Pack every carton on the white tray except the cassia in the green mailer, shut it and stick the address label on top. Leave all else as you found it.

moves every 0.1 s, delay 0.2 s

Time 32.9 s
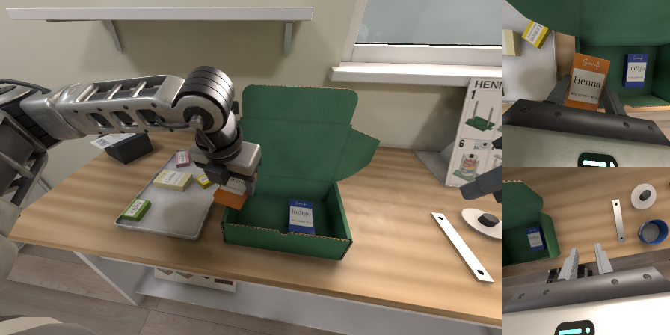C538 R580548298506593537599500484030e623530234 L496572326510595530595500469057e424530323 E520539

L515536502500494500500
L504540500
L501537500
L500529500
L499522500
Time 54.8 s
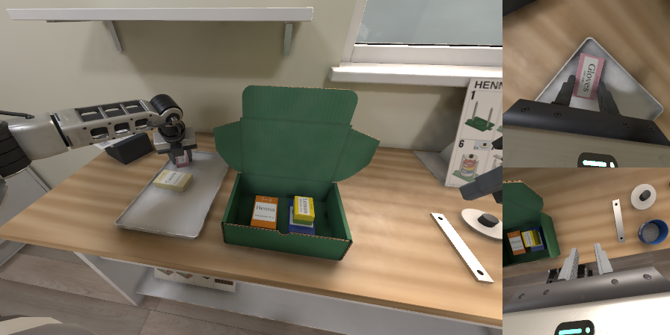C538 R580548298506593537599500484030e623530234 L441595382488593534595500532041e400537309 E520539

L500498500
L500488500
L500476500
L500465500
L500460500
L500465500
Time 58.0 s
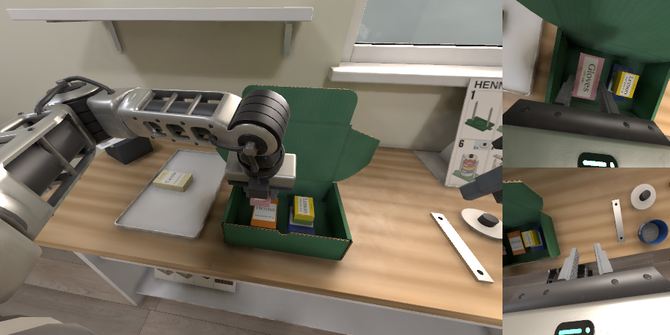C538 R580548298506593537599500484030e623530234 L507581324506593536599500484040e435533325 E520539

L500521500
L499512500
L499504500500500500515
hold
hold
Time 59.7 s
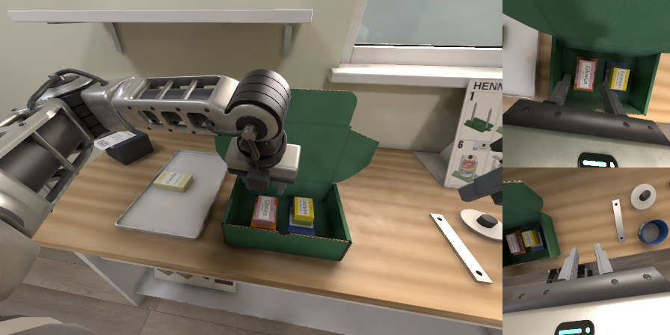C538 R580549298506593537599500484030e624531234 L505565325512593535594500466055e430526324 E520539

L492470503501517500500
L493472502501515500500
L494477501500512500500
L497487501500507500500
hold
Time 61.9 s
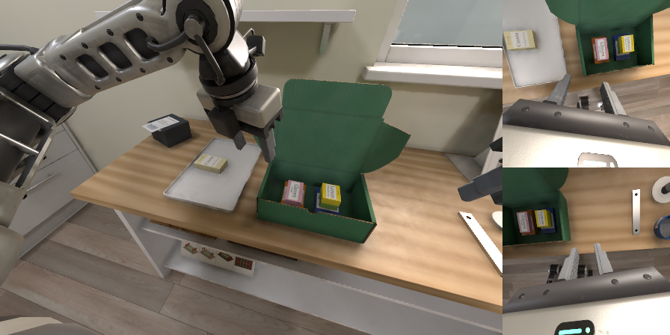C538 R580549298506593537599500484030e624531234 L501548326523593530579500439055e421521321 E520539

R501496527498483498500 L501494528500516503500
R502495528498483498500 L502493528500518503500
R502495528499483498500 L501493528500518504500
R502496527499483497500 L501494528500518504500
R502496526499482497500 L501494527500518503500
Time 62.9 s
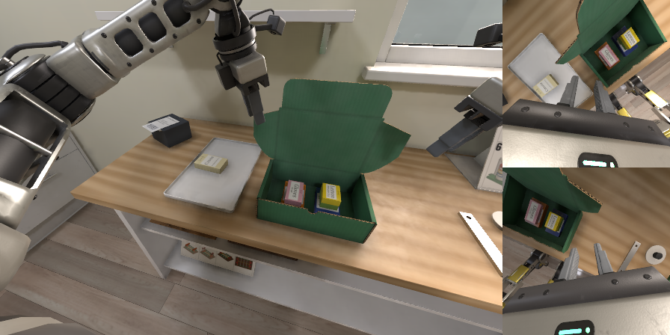C538 R582545324492595530590494543030e614528254 L502542353525596514529507405030e428521323 E520539

R501497520498483498500 L502500517501518503500
R501498518498483497500 L502501516500517503500
R500498517499483497500 L502502515500517504500
R500499515499483498500 L502502513501518504500
R500499513499482498500 L502502511501517503500
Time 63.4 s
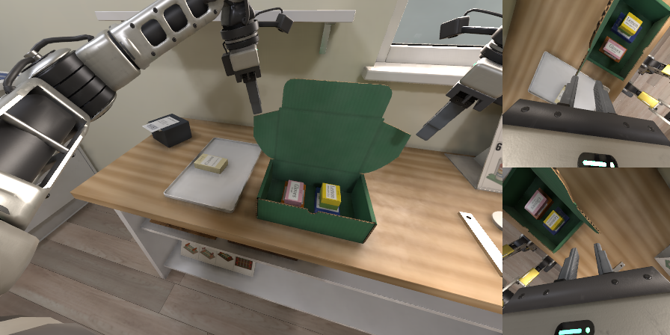C538 R582543335488597523571492570030e607524263 L503542363522597506495507400030e437519325 E520539

R500499512499482497500 L501502509500514502500
R500500511498483497500 L501501505500508501500
R500500509498483498500
R500501507499484498500
R500501507499487498500
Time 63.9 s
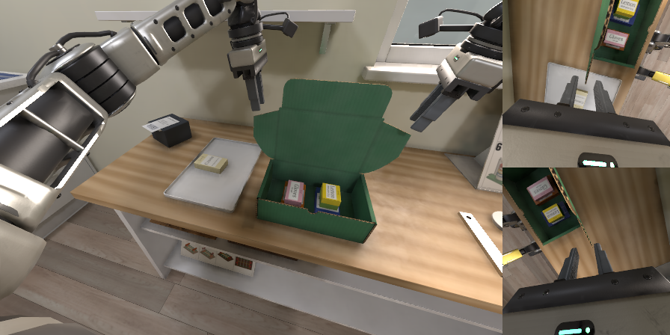C538 R582543343485598514540493591030e598520270 L504543367519598501471507404030e442518325 E520539

R500500504499492499500
hold
hold
R500500500
R500502501 L500502501
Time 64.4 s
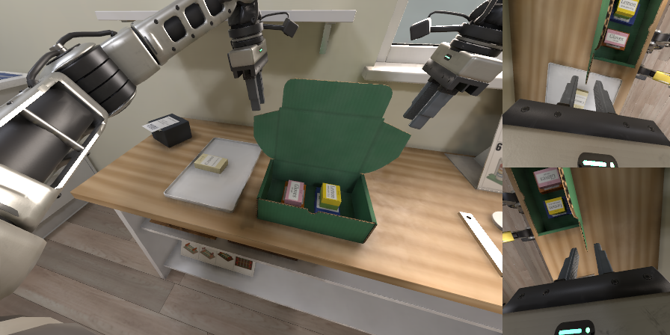C538 R582543344485598511528494596030e595518273 L504543367519598502472507404030e442518325 E520539

R499509501501501500500 L502509501500500501500
R498517501501502499500 L504517501
R497522501 L505522500
R496523501 L504523499
R497521501 L503521499
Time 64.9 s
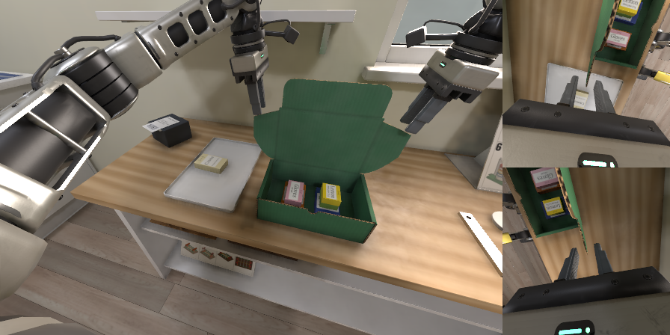C538 R581549345486598512529492595030e597523272 L505549368518598502472507404030e442521326 E520539

R498517500500500500493 L503517498500500500493
R497510497 L501510495
R497503494500500500493 L499503494500500500493
R498500495 L498500495
R500500498500500501497 L499500498500500500497
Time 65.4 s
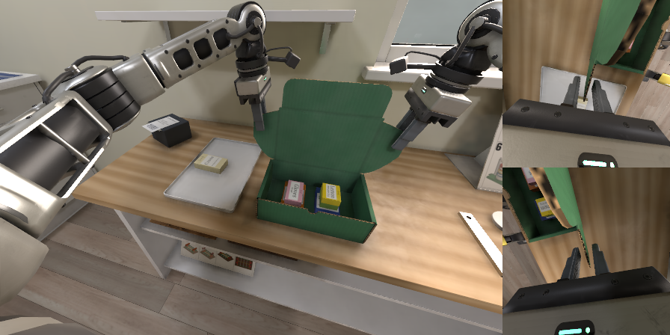C538 R580557344486598512529492595015e599527270 L506557366518598502472507404016e440525326 E520539

hold
R500500500500500500495 L500500500500500500495
hold
R500500500500500500497 L500500500500500500497
hold
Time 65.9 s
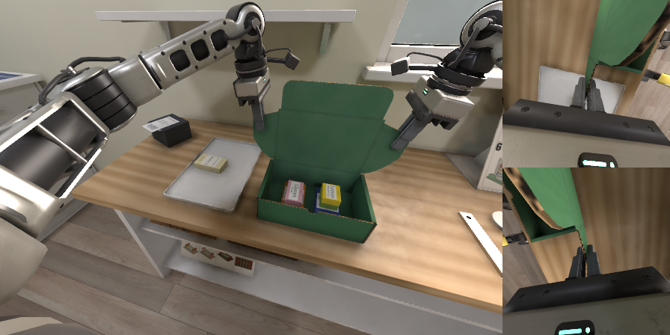C538 R580557343486598512530492595006e600528270 L506557365518598502472507404006e439525326 E520539

R500500500500501500500 L500500500500499500500
R499500498500506500500 L500500498500493499500
R498500496501513501500 L499500495500487499497
R497500494501517501500 L500500494500483499500
R496500494501518501500 L500500493499482499500
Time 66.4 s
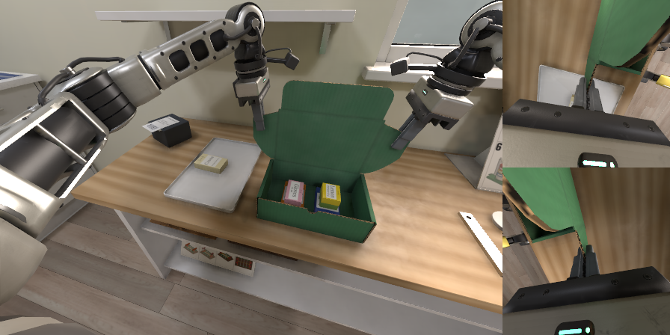C538 R580557342486598513536493593003e601528269 L506557364518598503479507403003e438526326 E520539

R495500495500519501500 L500500493499481499500
R495500495500519502500 L501500493499481499500
R495501495501519501500 L502500493500481499500
R495501495501519501500 L502500493500481499500
R494500496500518501500 L502500493499482499500
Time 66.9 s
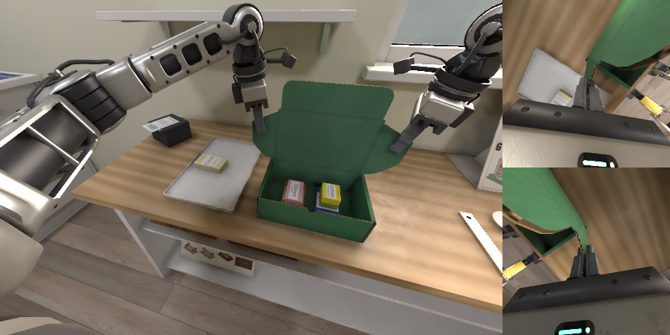C538 R577557339490598519569493573003e605530265 L506557361519598510517507402002e434526325 E520539

R494500496500518501500 L503500493499482499500
R493500496500519501500 L503500493500481499500
R493500497501519502500 L504500493500481499500
R493500498501518501500 L504500494500482499500
R493500498500518501500 L505500494499482499500
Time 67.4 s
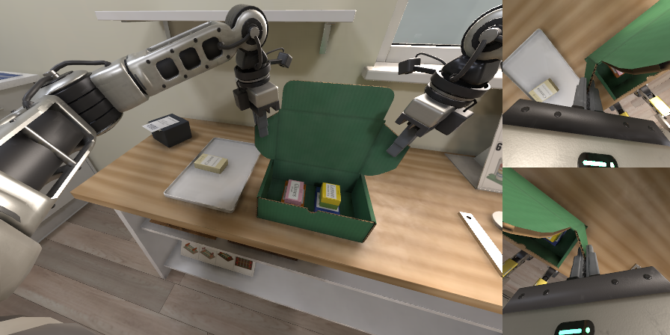C538 R574557337495597523590495544003e606531264 L507557357517597516550505414002e433526325 E520539

R493500498500519501500 L505500494499481499500
R493500499501519501500 L505500495500481499500
R493500499501518501500 L506500495500482499500
R493501499502518501500 L506500494501482498500e504494500
R492502498503518501500 L505501493502482498500e502497500
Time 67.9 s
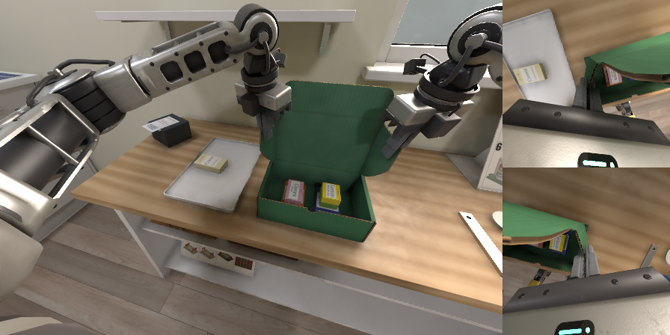C538 R571557336501597524599497510003e605531265 L509557354513597520577503437002e436526325 E520539

R491502497505518501500 L505502493504483497500e501498500
R491503496507517500500 L505503492506483496500e500500500
R492504494509516500500 L504504491508484495500
R492506493512513499500 L503506490510487494500
R493508492514511499500 L502508489512489494500
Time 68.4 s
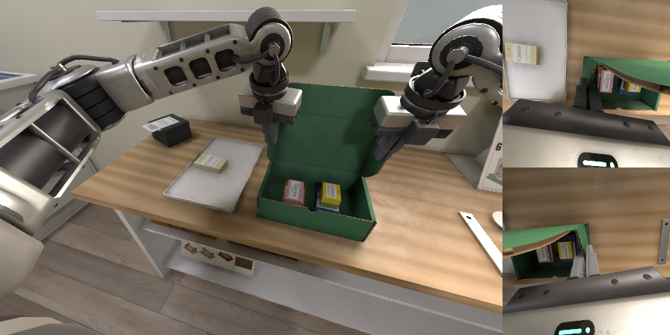C538 R567558334508594532598498479003e606533265 L511558351511595531593502463002e436525325 E520539

R494510490515507498500 L500510488514493494500
R495513489516504496500 L498512488516496494500
R495514489517502495500 L497514489517498495500
R496514490518501494500 L497514490518499495500
R497515491517500494500 L498514491517500495500
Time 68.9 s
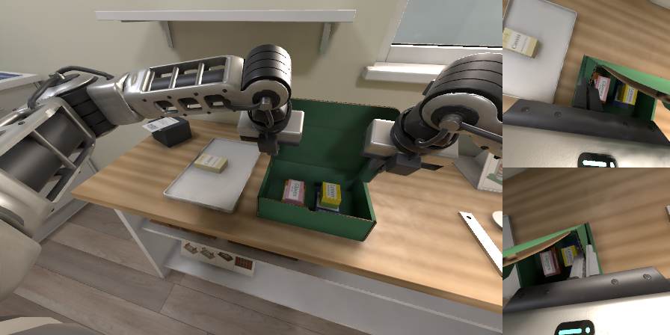C538 R564563329518581556594503465003e611539258 L511563345515581557597497478002e432529325 E520539

R498515492517500494500 L498515492517500496500
R498514494516500495500 L498514493516500496500
R498512495513500495500 L498512494513501496500
R499507497507500497500 L499507496508501498500
R500503499
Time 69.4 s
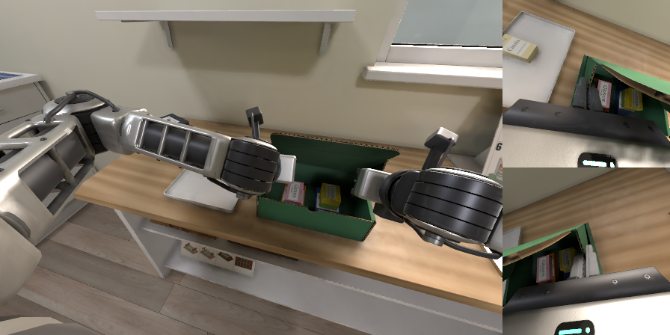C538 R562571325525556579594506466003e614548251 L510571340522557579597495477002e432536325 E520539

R501501500500500499500 L501501500
hold
hold
R500500501500500500518
hold
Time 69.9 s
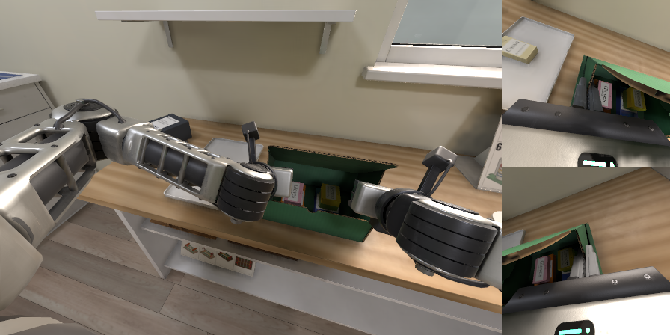C538 R562572324526553581594505467003e614549251 L510572340523553581597495476002e432537325 E520539

hold
hold
R500499499499501500500
R498492492495500501500
R496485484492500503500
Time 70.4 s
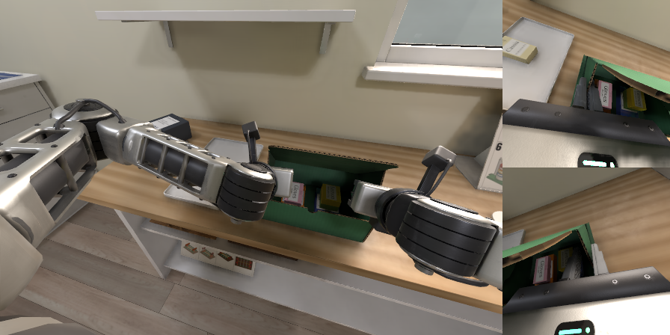C538 R562572324526553581594505466021e614549251 L510572340523553581597495476002e432537325 E520539

R497481480489499504500
R501480480487499504493
R513481486486498504500
R523482494486495503495
R519480503488491502500
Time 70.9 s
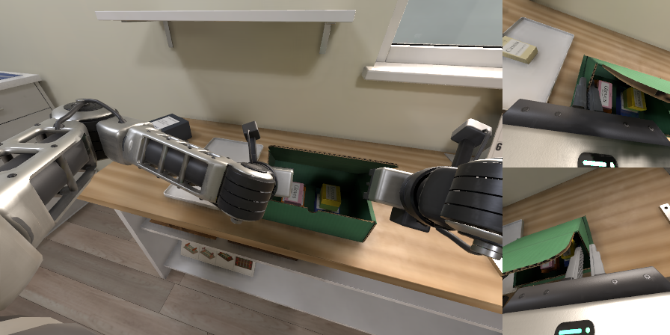C538 R563563315520570568594504467014e616541250 L510572340523553581597495476002e432537325 E520539

R509479510490487500497
R503478513491485499500
R500478514492485499500
R491480514491487500500
R480484514490489500500
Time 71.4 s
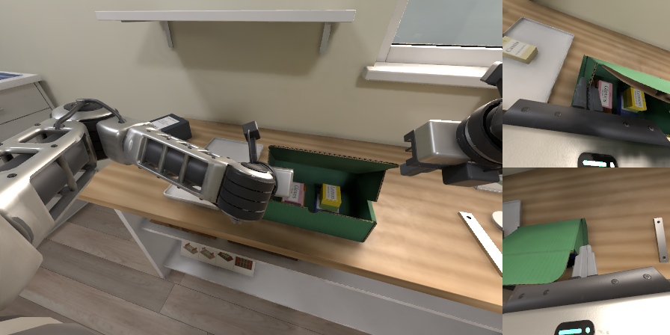C538 R568550320504584555600500492000e618533248 L510572340523553581597496476002e432537325 E520539

R470491511492493500500
R467500506493498500500 L500500500500500500518
R474508498495500499500
R484512492 L500499499
R493510493499500500500 L498492491495500501500
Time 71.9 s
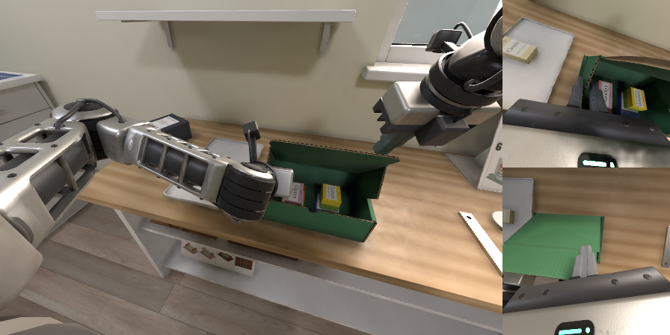C538 R554548324500590543600499501000e608529262 L510572340523554581597496476020e432537325 E520539

L495483484490500502500
L490479482487500503500
R499502499 L484480486486501504493
R498509494 L478482501487505504500
R496516488 L475485514490509505495e455487484
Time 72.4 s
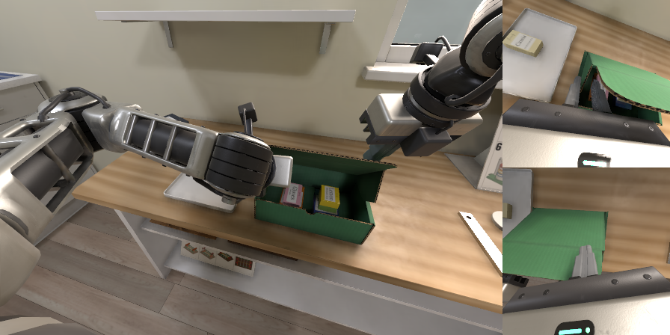C538 R552550322500590543600499501000e608530262 L505564333521568570597496476013e429532324 E520539

R496521486 L480489521494513505500
R496524485 L489491523496516504497
R496525487 L493493523497518504500
R497525489 L496494523498518504500
R497523491 L499497522499518504500
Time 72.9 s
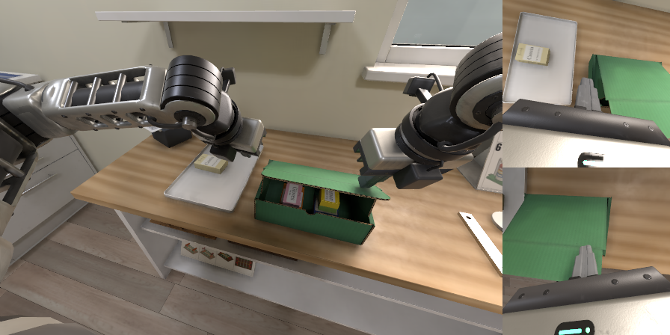C538 R550562315500590543600499501000e610536259 L497558343530578555588500452000e409528316 E520539

R498519492 L502500521499518504500
R499511495 L505502521498518504500
R500502499 L508504521498519504500
R501491504 L511506520499519504500
R502480508 L512507519499518504500
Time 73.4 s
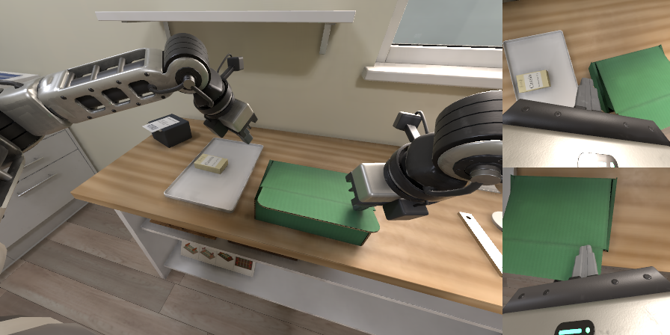C538 R549569311500590543600499501000e611540257 L498558355541582540566503425000e408530315 E520539

R502472510501500501500e497481505 L514509519498518504500
R500469511502500500500e497480506 L515510519498518504500
R494466511507500500500e494484509 L516511517499518504500
R487465509512500500500e492486509 L517511515499518504500
R481471499515500500500 L520512513499518504500
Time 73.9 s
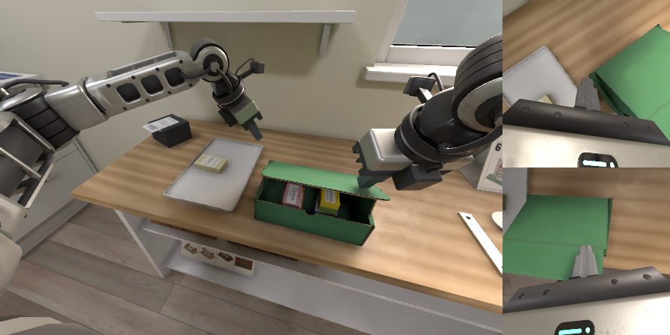C538 R549555317500588547600500501000e609532261 L506564365545587522537504407000e419531321 E520539

R475479488516500500500 L522514510498519504500
R471486481516500500500 L525515506498519504500
R470492479515500500500e488485511 L527517503499518504500
R474498485513500501500e488482509 L531520499499518505500
R480502493510500501500e488489509 L535522495499517504500
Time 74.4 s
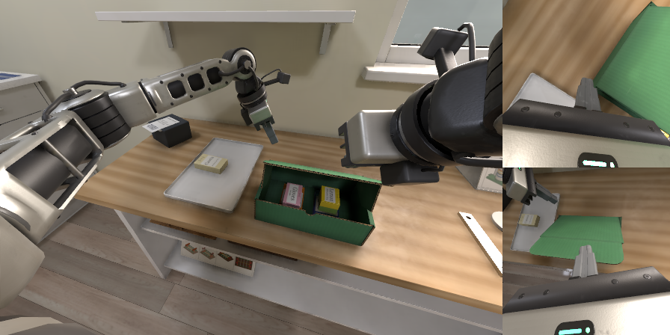C538 R535544310500571570600499500000e604525266 L519571370542591503502502400000e439533326 E520539

R489503498505500500500 L536522492499514503500
R496502500 L534522491500510502500
L533521489500505501500
L531521489500502501500
R500500500 L527518490
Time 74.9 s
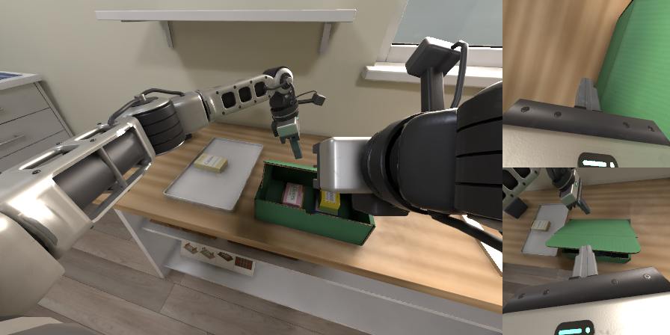C538 R529544309500564577600500500000e600522269 L540584365536593491479499402000e461537325 E520539

L521514491
L512508495
hold
hold
hold
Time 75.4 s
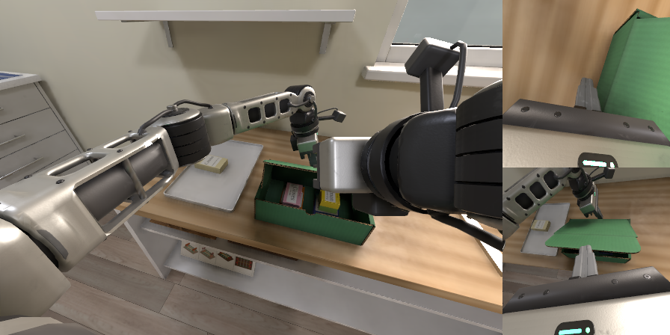C538 R529544309500564577600500500000e600522269 L547589362536593492478500402000e470539323 E520539

hold
hold
R501500501
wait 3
R497506503 L499500498
R495512505500500501500 L497500495
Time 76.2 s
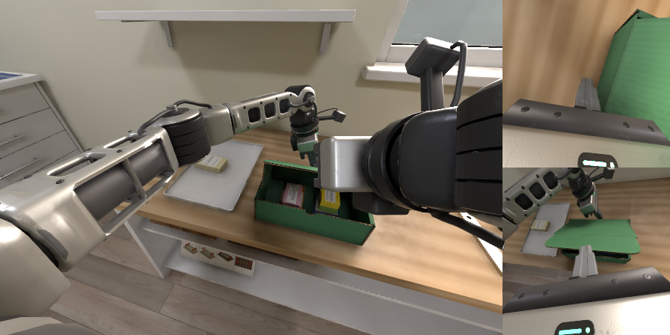C538 R530545309500564577600500500000e601522269 L547589362536593492478500402000e470539323 E520539

R496513506 L497500494500501500500
R498512505 L497499494
R498513501 L497499493500501499500
R498516497 L497500494
R499518496 L498501495
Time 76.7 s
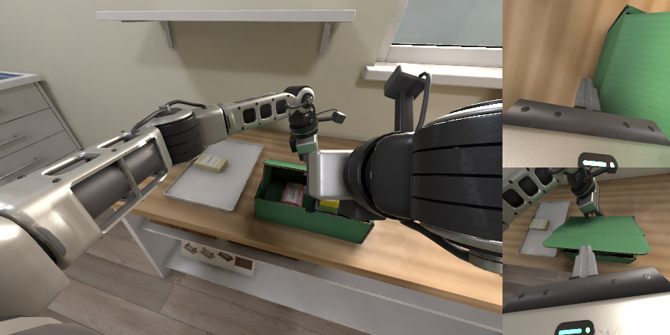C538 R528551311500564577600500500000e599526270 L546589359537593492477501403000e465540324 E520539

R500519498
R501519501
R502520504
R503521507
R504521509
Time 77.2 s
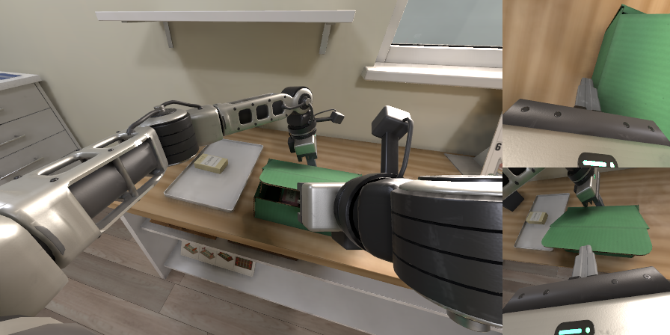C538 R527560308499564576600501501000e599531271 L545589359537593493477501403000e464540325 E520539

R505519511
R504517510
R505515510497500500500
R505513510493500500500e504500496
R505511510490501499500
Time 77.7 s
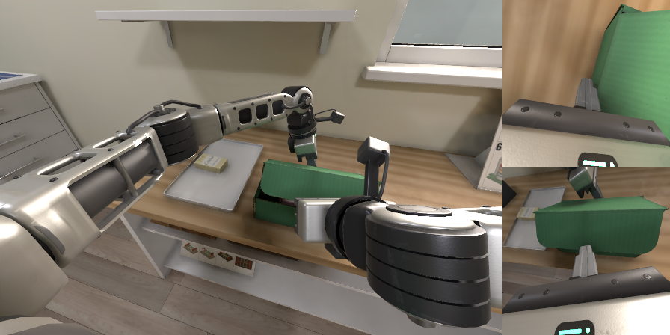C538 R528569311499566575600501501000e601537269 L545589358537593492477500403000e464540324 E520539

R505509510487501499500
R504508509485500500500
R504508509483500500500
R504507509482500500500
R504506508482500500500
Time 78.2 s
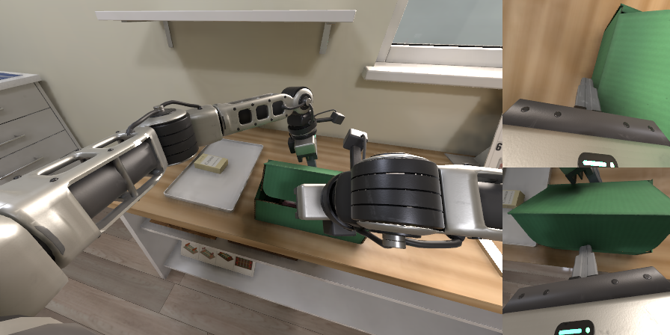C538 R530574316500585553600500500000e600535270 L545589358537593492477500403000e464540324 E520539

R503507506482500500500
R502509503483501500500
R500510499486500500500
R499510497490500500500
R499510496495500500500
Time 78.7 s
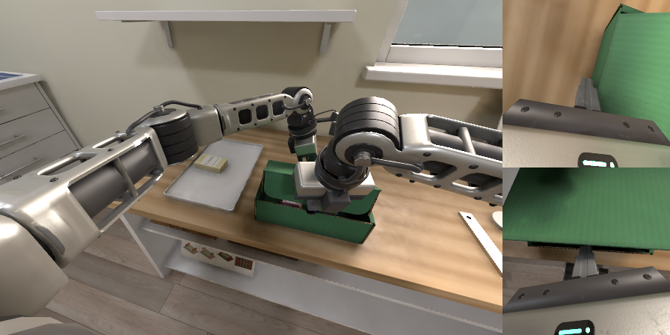C538 R531578317500596527600500500000e596535273 L545589358537593492477500403000e464540324 E520539

R499509497
R500505499500500500500
R500501499
R499501496
R498500492
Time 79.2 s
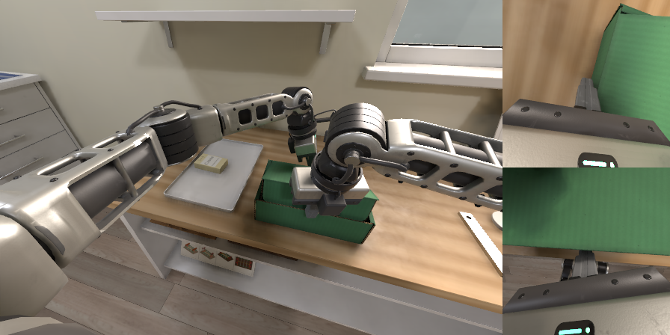C538 R530581315500597523600500500000e596537273 L545589358537593492477500403000e464540324 E520539

R497496491501500500500
R497491491504500500500
R496484490507500500500
R496480489508500500500
R497481490508500500500
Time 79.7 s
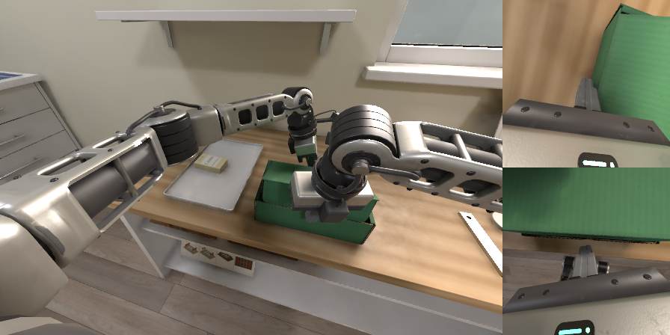C538 R529577311500596528600500500000e597535273 L545589358537593491477500403000e464540324 E520539

R497484492507500500500
R498491495
R499498498501500500500
R500500500
hold
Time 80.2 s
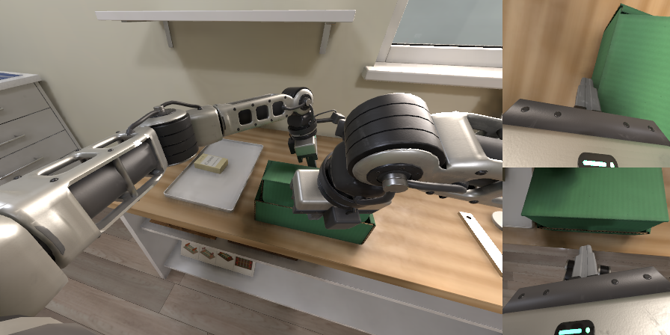C538 R527571307500593538600500500000e597532272 L545589358537593491477500403000e464540324 E520539

R501498502 L500498501
R504489508501499500500 L500489505500498500500
R509480516502499500500 L500478510500497500500
R513477527503499500500 L500465508
R515482535503498500500 L499457502500499500500
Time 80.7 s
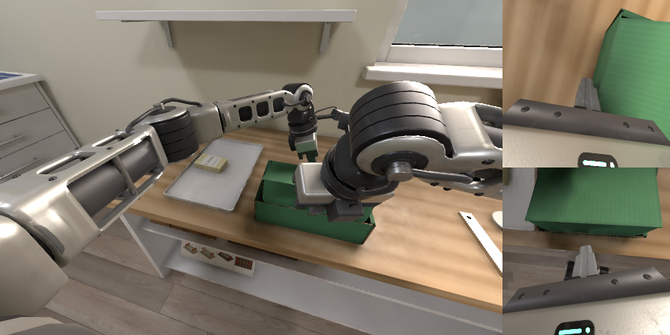C538 R529566311499592539600500501000e598530271 L545584360537593492479500402000e465537324 E520539

R512498533e503499498 L492458497500494500500
R508515525501500500500e502506499 L483465494500489501500
R502526510 L475476492500485501500
R499529497 L471486490500482500500e460492504
R498527493 L468490489500481500500e457491501
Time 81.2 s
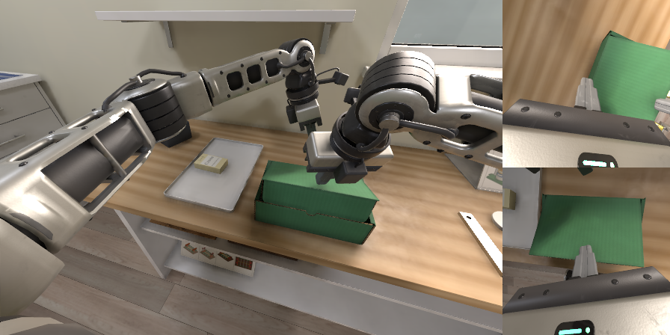C538 R534569324499591542600500503000e599530271 L537563358537593500498500400000e456528326 E520539

R499525494 L467492488499481500500
R499520496 L466492488499481500500
R499514498 L464491488499481500500
R499508499 L462490488499481500500
R500501500 L461490487500481500500
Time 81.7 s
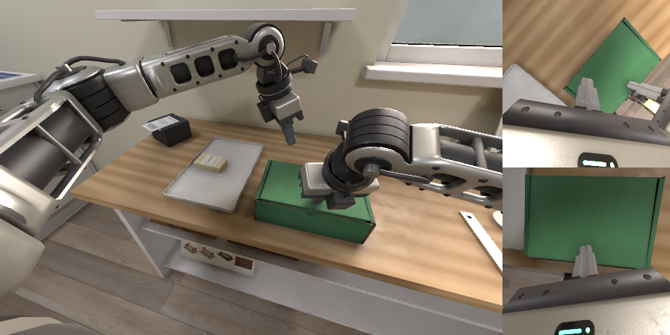C538 R534579322499591542600500502000e600536270 L518558351536593513534500406000e433524325 E520539

R500489500 L461490487500481501500
R501476501 L460490487499481501500
R501466501 L460490487499482500500
R504462500 L460490486500482500500
R517468493500502500500 L460490486500481500500
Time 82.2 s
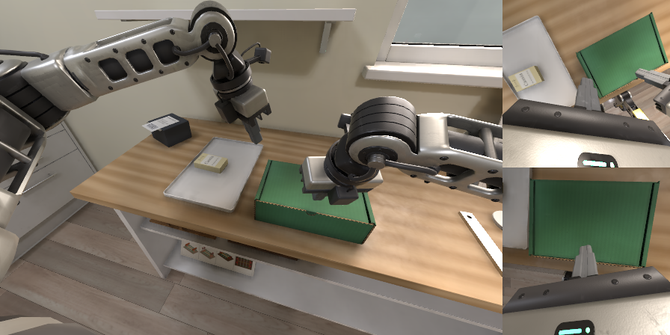C538 R534568322499591542600500503000e600532270 L496553344529592525565500424000e414522318 E520539

R532476485499505500500 L462490486499481500500
R540483479498506500500 L467491488499484501500
R542486478498505500500 L474493490499487501500
R543487478498505500500 L485497495500492501500
R543488478498505500500 L495499499
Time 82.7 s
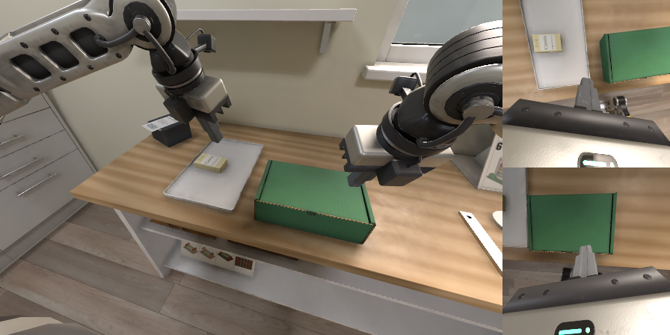C538 R551558314502591540600500495000e611527259 L479548338521593531584500445000e401521309 E520539

R543489478498505499500
R542488479498504499500e519495461
R541488479499504500500
R540489481499503500500
R533493485499502500500
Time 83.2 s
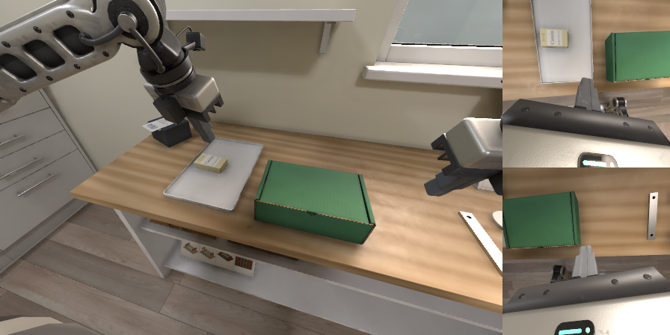C538 R574551302505592538599500487000e622526237 L478548337520593532585500447000e400521308 E520539

R524495489 L500500500
R513497494
R504498499500501500500
hold
hold
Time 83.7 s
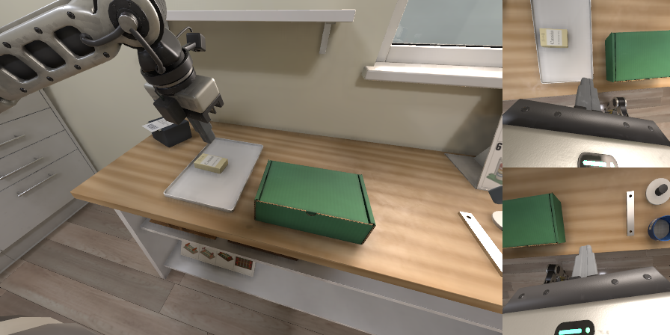C538 R585548297505593537599500484000e625526227 L478548337520593532585500447000e400521308 E520539

B501500500
B510500500
R500501500 B525500500
B538500500
L501501502499500500500 B543500500
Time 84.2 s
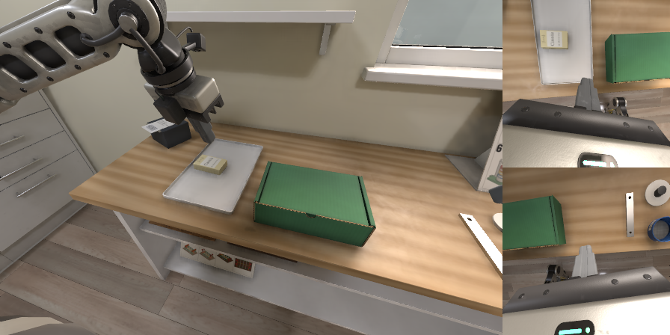C538 R585548297506593538599500484000e625526227 L478548337520592533585500447000e400521309 E520539

B538500500
B524500500
hold
hold
hold
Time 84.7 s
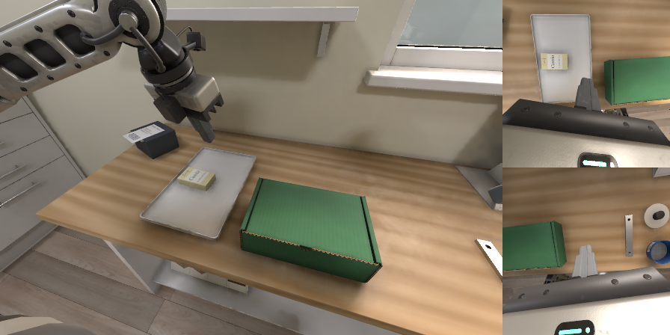C538 R585549297506593537599500484000e625526226 L478548337520593531585500447000e400521308 E520539

hold
hold
hold
L491503504504505502500
L481505508508511503500
L476506510509514503500
